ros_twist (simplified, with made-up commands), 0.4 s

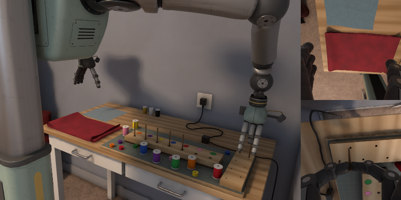R 491 -524 104, 0 0 -100, -100 -1 0, 0, tips 0 -11 128, 23 98 133, 0 7 130, -23 98 133. L 480 318 213, 0 0 -100, 0 -100 0, 126, tips 0 76 145, 23 -74 147, 0 -74 147, -23 -74 147. Base. Camera -423 -632 501, 82 50 -28, 53 -85 3

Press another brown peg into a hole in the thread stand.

right_twist: {linear: {x: -0.088, y: 0.153, z: 0.040}, angular: {x: 0.00, y: 0.00, z: 0.00}}
right_gripper: {position: 0.000}
right_thumb: {thumb_x: 0.000, thumb_y: 0.004, thumb_z: 0.001}
right_index: {index_x: 0.000, index_y: -0.022, index_z: 0.014}
right_middle: {middle_x: 0.000, middle_y: -0.003, middle_z: -0.001}
right_ring: {ring_x: 0.000, ring_y: -0.022, ring_z: 0.017}
left_twist: {linear: {x: 0.000, y: 0.000, z: 0.000}, angular: {x: 0.00, y: 0.00, z: 0.00}}
left_gripper: {position: 0.126}
left_thumb: {thumb_x: 0.000, thumb_y: 0.000, thumb_z: 0.000}
left_index: {index_x: 0.000, index_y: 0.000, index_z: 0.000}
left_middle: {middle_x: 0.000, middle_y: 0.000, middle_z: 0.000}
left_ring: {ring_x: 0.000, ring_y: 0.000, ring_z: 0.000}
cmd_vel: {linear: {x: 0.000, y: 0.000}, angular: {z: 0.000}}
